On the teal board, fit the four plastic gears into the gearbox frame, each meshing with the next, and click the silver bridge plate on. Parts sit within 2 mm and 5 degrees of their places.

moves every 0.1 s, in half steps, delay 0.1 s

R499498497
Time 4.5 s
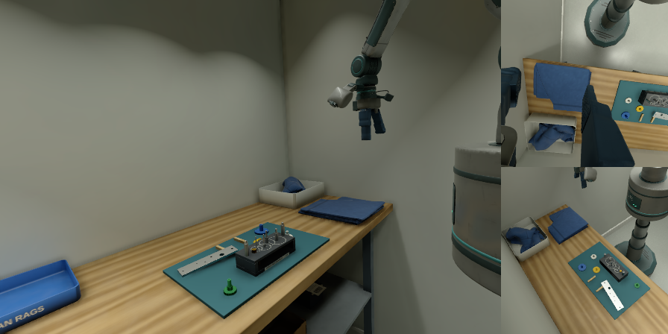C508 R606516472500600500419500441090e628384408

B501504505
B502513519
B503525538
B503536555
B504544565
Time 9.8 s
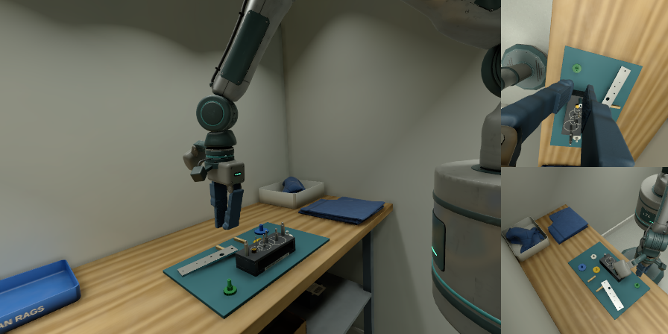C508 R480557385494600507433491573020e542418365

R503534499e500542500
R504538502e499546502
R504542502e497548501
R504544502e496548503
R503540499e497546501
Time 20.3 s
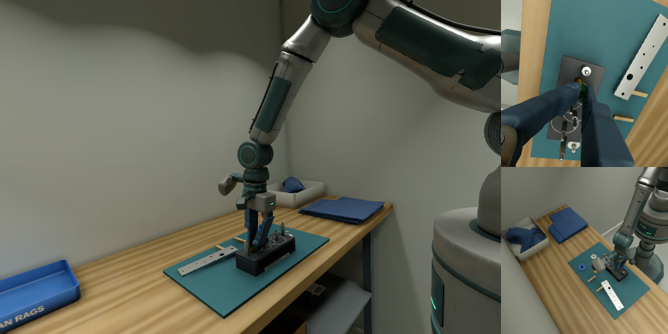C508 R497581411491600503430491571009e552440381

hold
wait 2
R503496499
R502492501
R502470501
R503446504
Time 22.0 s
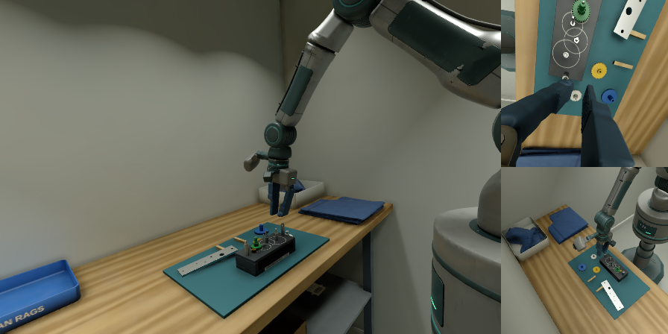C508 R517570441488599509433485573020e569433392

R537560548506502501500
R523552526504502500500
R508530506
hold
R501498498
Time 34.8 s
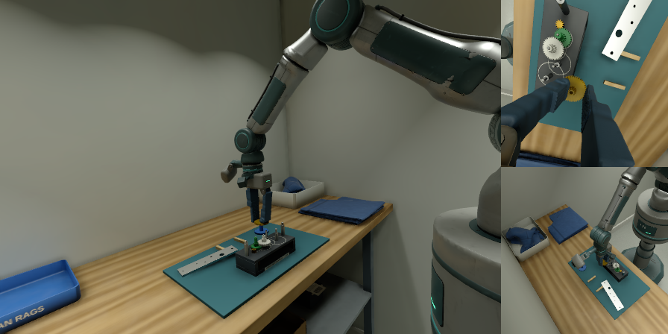C508 R501571433501600499429501570026e556443392

R514502447
R508506473
hold
hold
hold
R502502496
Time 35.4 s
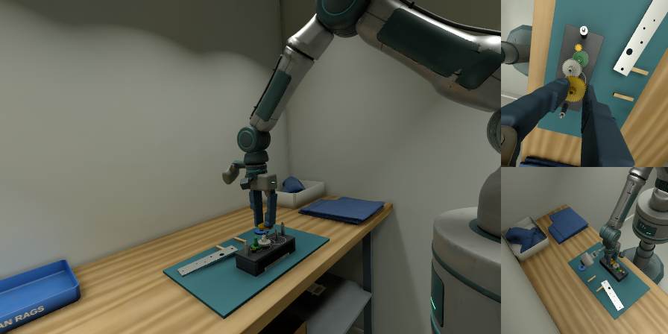C508 R503571424500600498429502570026e557438386

R503506495501498498500
R502510496
R501508498
R501508498
R501510498
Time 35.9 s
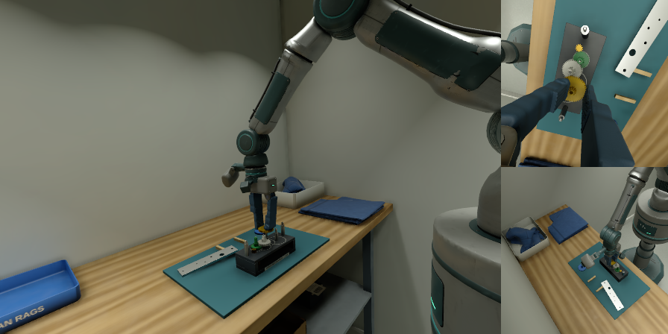C508 R503574423501600498428502570026e556439387

R503518499
R501526498
R501526498
R501514498
hold
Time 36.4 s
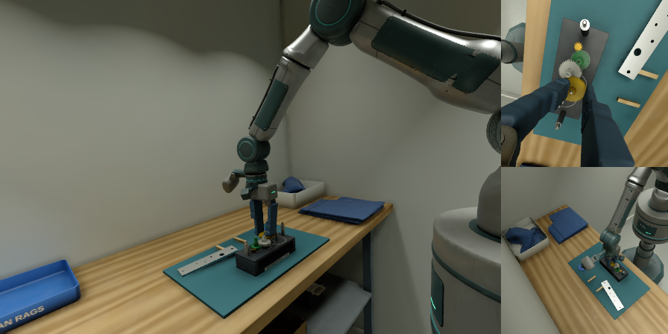C508 R503578423501600498428502570026e554442388

hold
hold
R501498498500498500510
R501498498500500500507
hold
hold
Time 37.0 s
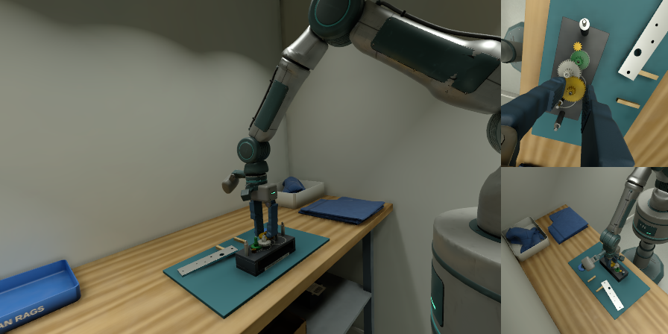C508 R503579423501600498428502569035e554442388

hold
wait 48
R500494500
R500478500
R501462507
R503460532
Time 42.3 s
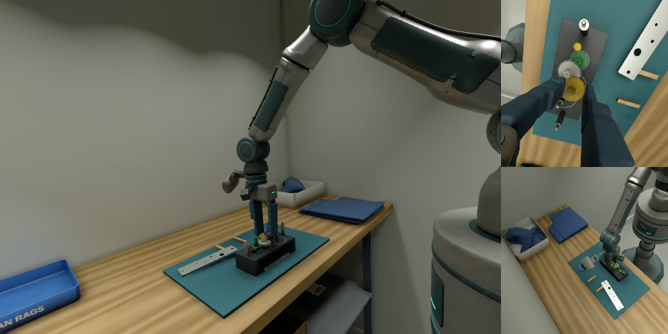C508 R503578423501600498428502570033e554442388

R501472563502500501500
R501488591
R501500606
R502508612502502501500
R502514612
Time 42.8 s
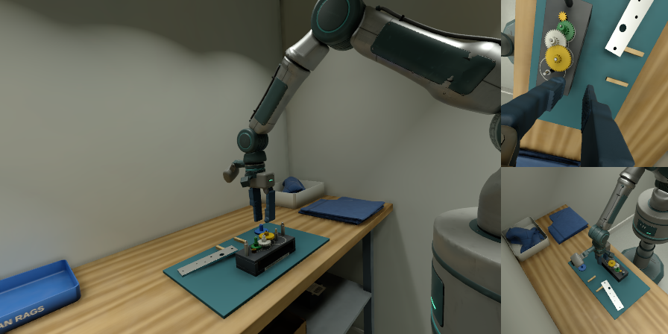C508 R502572440501600498428502570033e557445395

R502522607
R501530600504500502500
R502538576
R501536549
R501524521
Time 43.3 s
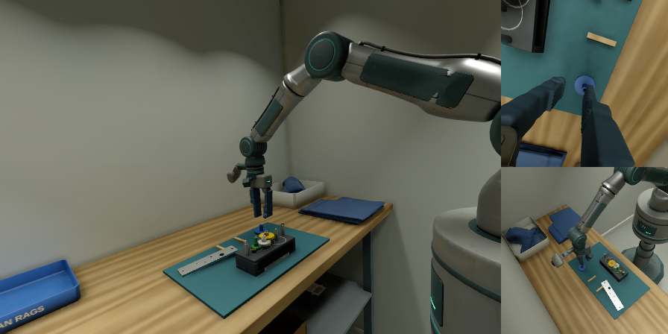C508 R503579466501600499429501570033e556460409

hold
hold
hold
hold
hold
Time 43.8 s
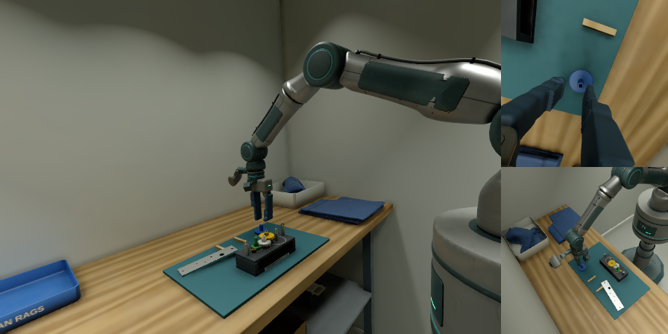C508 R503583469500600500429500570033e556463411

hold
R499496497
hold
R499496497
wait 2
R499514493
R498530490
R499538493
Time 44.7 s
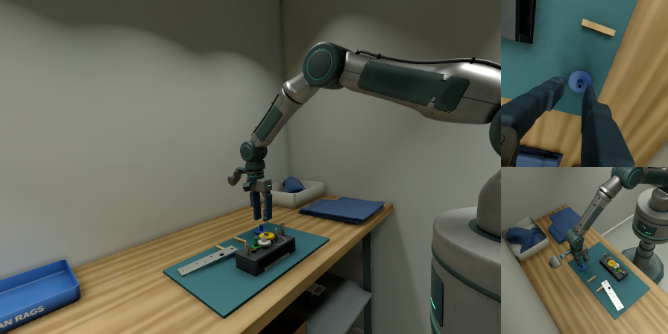C508 R502583468500600500429500570033e555463411

R500532496
R501524498
R502518496
R501510498
hold
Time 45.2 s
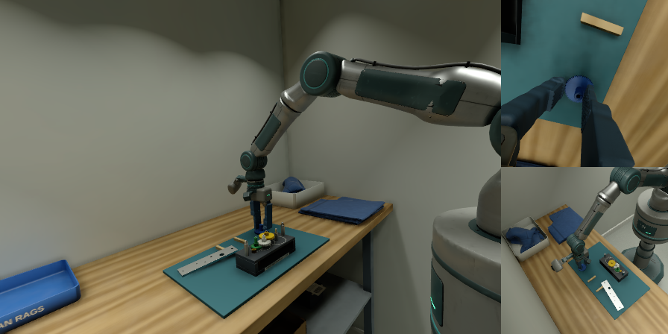C508 R502591468500600500429500570033e554468412

hold
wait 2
R502498496500502500467
hold
hold
R501496498
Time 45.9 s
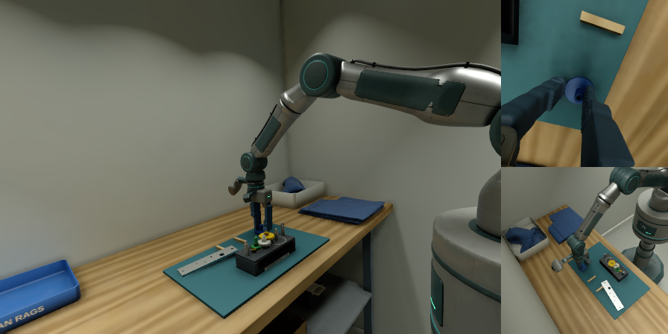C508 R502592468500600500429500571029e554469412

hold
hold
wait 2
R503470495
R503442488
R507416470
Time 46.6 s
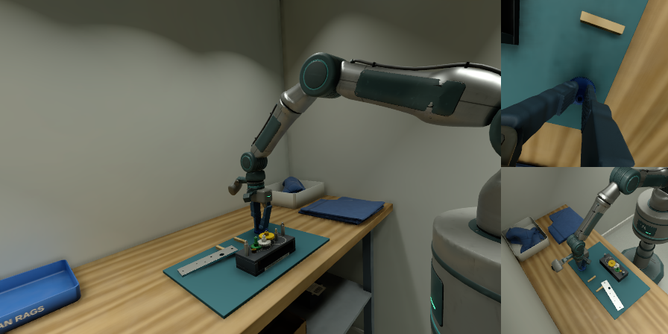C508 R502591468500600500429500571013e554468412

R512412446500502500500
R517420422
R521434404500504500500
R524454394
R525468390500504500500
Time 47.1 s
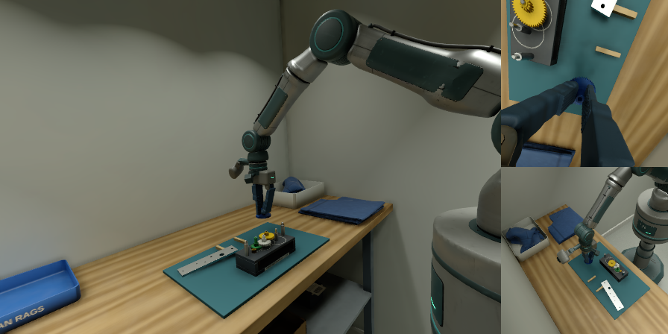C508 R505572454499600501430499572013e559447401

R525482386498504499500
R525492390498504499500
R521502408
R516510433500502500500
R509508462
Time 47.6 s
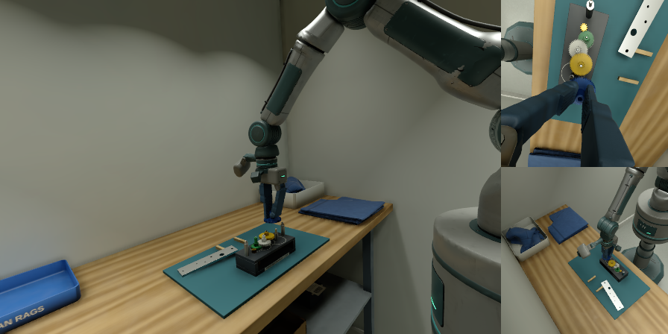C508 R511568427499600501433498574013e563434386

hold
hold
hold
hold
hold
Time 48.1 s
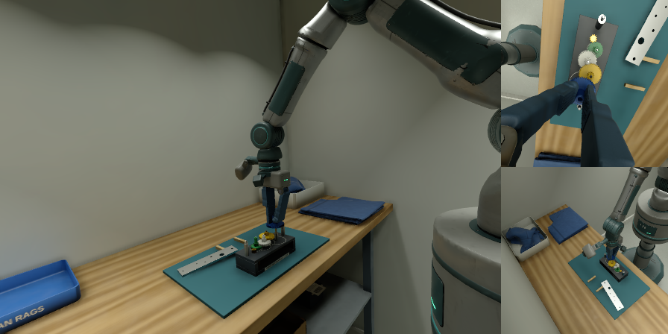C508 R512569423499600501433499574013e563433384

R503498499
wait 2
R504504502
R504508502501500498500
R504510502
R502508501
R503510499
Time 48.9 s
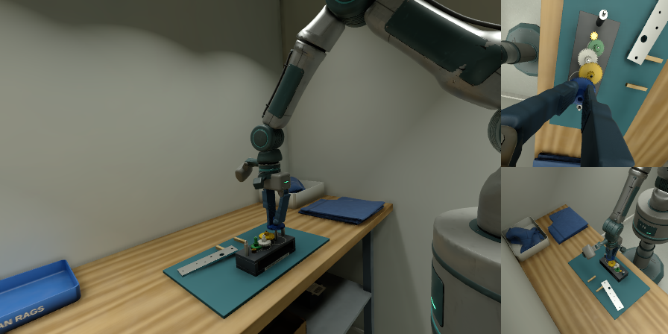C508 R512571423500600502433499574013e562434385

R503510499
R502510496
R503512499
R501512498
R503510499
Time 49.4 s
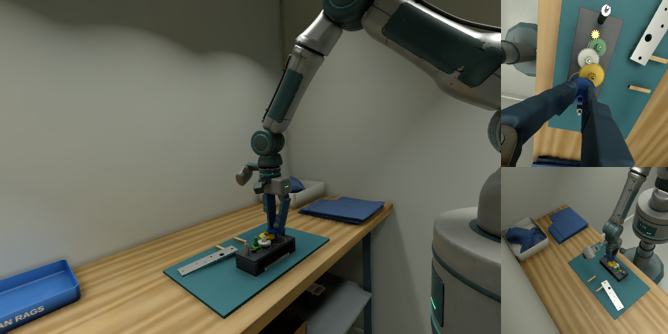C508 R513574423500600502433499574013e561435386

hold
hold
R503500499500500500538
hold
hold
hold
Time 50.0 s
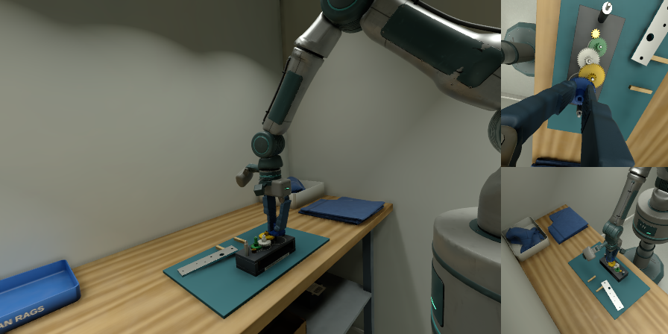C508 R513576423500600502433499574024e560436387

hold
hold
hold
hold
R500496500
R500492500
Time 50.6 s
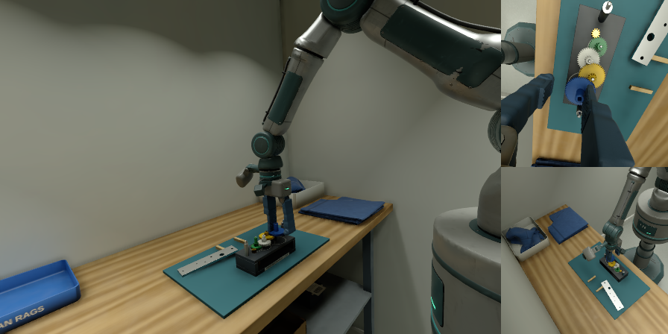C508 R513576423500600502433499574051e560436387

R500478500
R496462500
R474460499504502502500
R448472498505504503500
R419490497507504503500
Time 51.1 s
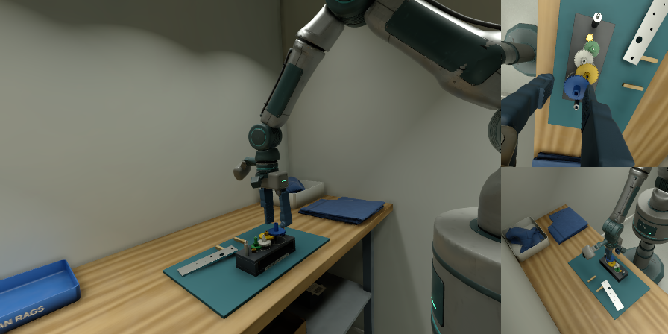C508 R509569424500600503434498575051e562434385

R402502498509506504500
R393510498511506505500
R393514496511506505500
R395520497511506505500
R397526498511506505500
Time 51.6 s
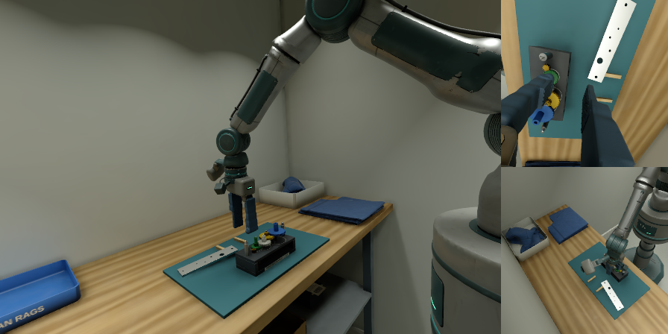C508 R484571423497599511438490578051e550442382

R399536499511506505500
R408542498511506505500
R432546499
R461540499505502503500
R485524499
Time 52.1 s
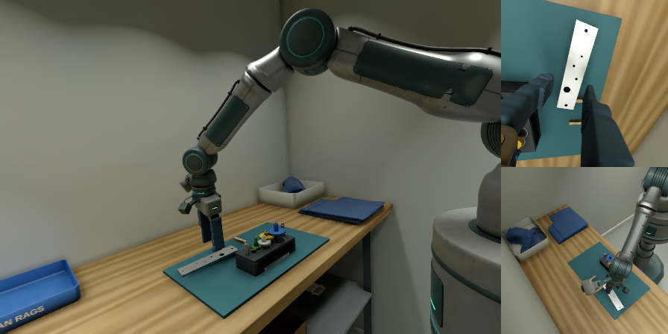C508 R462582423496598518442483579051e536459380

hold
R504498502
hold
hold
hold
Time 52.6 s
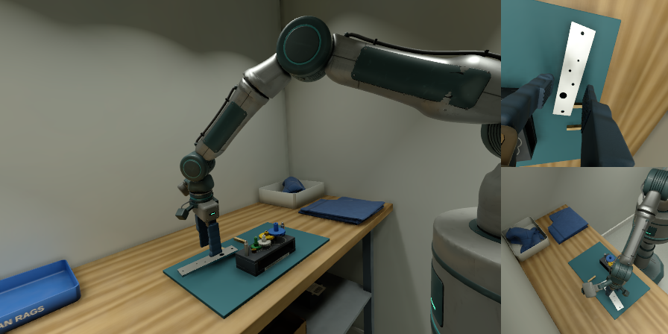C508 R461584423495598519442482579051e534462380

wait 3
R511510505499500502500
R518522509500500504500
R517530506
R508528502
R503524499
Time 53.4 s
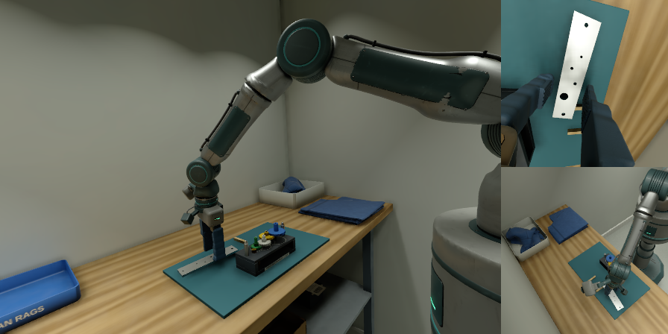C508 R463589424493598519442481579051e534463381

R500518500
R503510499
hold
hold
hold
R502498501500500500460
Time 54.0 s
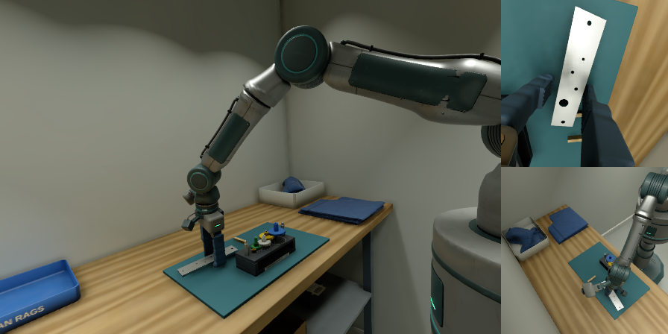C508 R463592424493598519442481579050e533466382

R502498501500500500460
R503498499500500500460
hold
R503496499500500500461
hold
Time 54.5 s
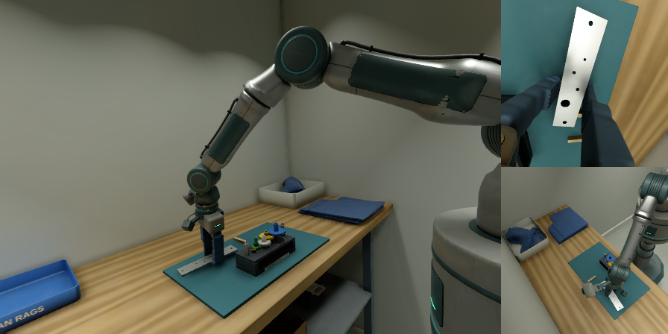C508 R463593424493598519442481579039e533466382

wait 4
R504472500499498502500
R511448501
R531422499499498502500
R552418498497496501500
R572420498497492501500
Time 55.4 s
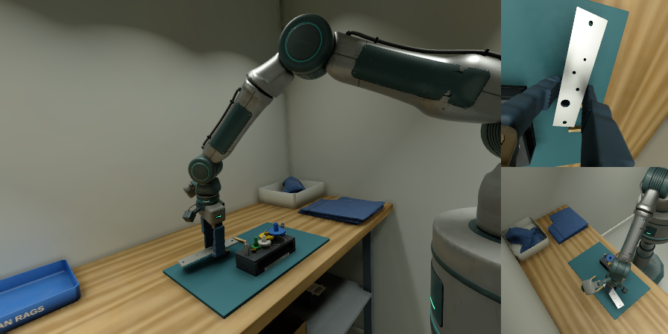C508 R465585424493598519441481579039e537459381

R588434497496490503500
R597448495496490503500
R603458498496490503500
R604468496497490501500
R602476495497490501500
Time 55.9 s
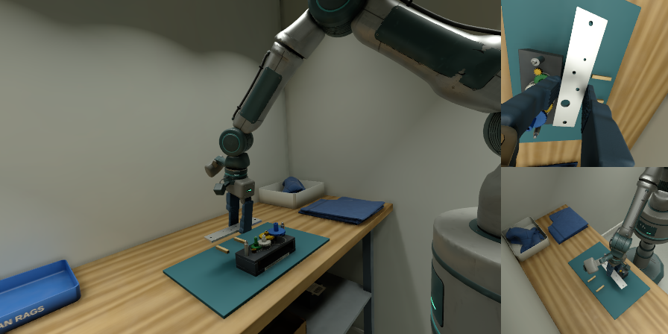C508 R486569423488598516436480574039e553438380

R584488495497492501500
R563496497497494501500
R534502498
R514500498498498499500
hold
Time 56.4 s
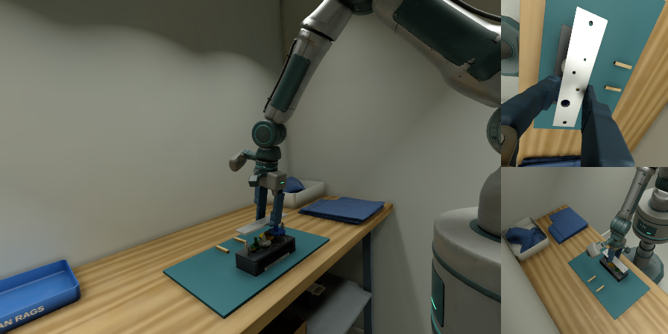C508 R504567422486598513432480570039e564430380

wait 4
R501496498
hold
hold
R501498498
hold
hold
R502500501
R504504502
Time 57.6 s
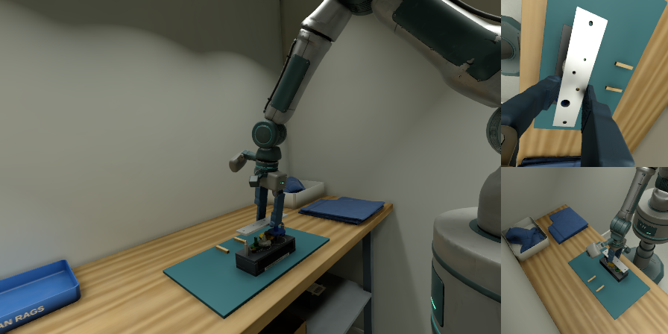C508 R504567422486598513431481570039e564430380

R505506504
R505506504
R504504502
R503504499
R503506499
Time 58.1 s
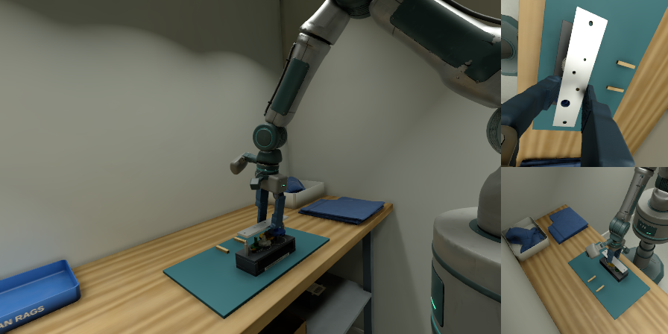C508 R505569423486598513431481570039e563431381

R503508499
R503510499
R502510496
R501512498
R501510498
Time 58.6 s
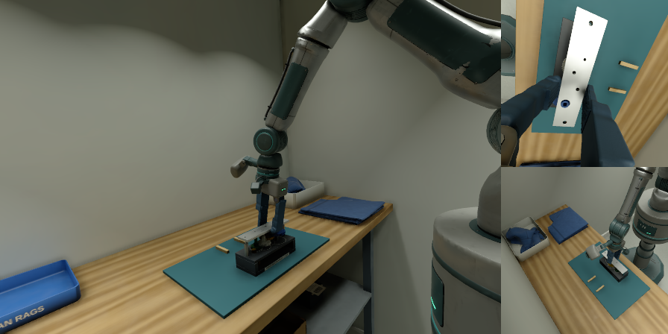C508 R505572423486598513431481570039e562432382

R501510498
R501512498
hold
hold
R501506498
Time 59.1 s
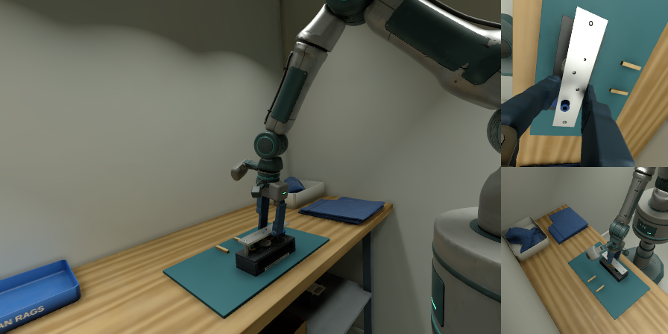C508 R505574423486598513431481570039e561434383

R501510498
R501516498
R501520498
R501524498
R499524497
R499526497
